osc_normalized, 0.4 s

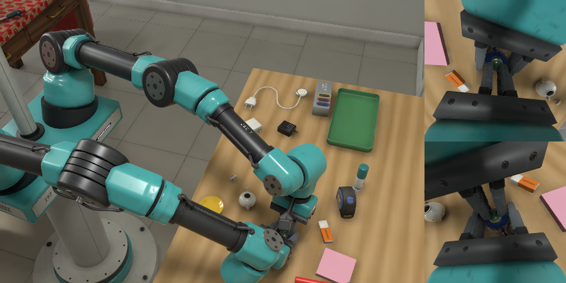R 817 -58 829, 25 86 -44, 96 -28 0, 44. L 820 -42 848, -3 -22 -97, -99 17 -1, 12. Camera 925 -658 1778, -31 63 -72, 92 40 -4

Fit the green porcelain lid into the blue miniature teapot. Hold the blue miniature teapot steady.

[0.000, 0.000, 0.000, 0.000, 0.000, 0.000, -0.40, 0.009, 0.032, 0.109, 0.000, 0.000, 0.000, 0.74]
